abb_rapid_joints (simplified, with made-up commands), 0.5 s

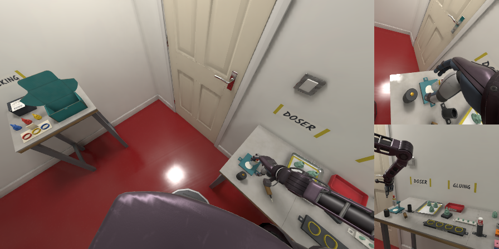R joints 37 76 -85 116 15 -26 68, 366 -246 173, -3 12 -99, 96 28 1, 54, tips 12 6 104, 20 73 105, 6 73 105, -9 34 55, -18 33 50. Torso joints 877. Base. Camera 117 18 786, 52 17 -84, 30 -95 0
MoveAbsJ [37.1,75.6,-85.2,116.4,15.2,-26.2,67.9], v10, fine, tool0;
g_MoveTo 54.2;
Set_thumb [12.5,6.0,104.3];
Set_index [20.3,72.8,105.5];
Set_middle [5.5,72.7,105.2];
Set_ring [-8.6,33.7,55.0];
Set_little [-18.1,32.7,50.0];
Set_torso [877.5];
Set_base [0.0,0.0,0.0];

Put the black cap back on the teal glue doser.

MoveAbsJ [43.4,67.9,-99.6,104.5,17.2,-12.5,42.8], v150, fine, tool0;
g_MoveTo 54.5;
Set_thumb [12.6,5.2,104.3];
Set_index [20.3,73.5,105.5];
Set_middle [5.5,73.2,105.2];
Set_ring [-8.6,33.7,55.1];
Set_little [-17.9,32.7,50.1];
Set_base [0.0,-0.1,0.0];
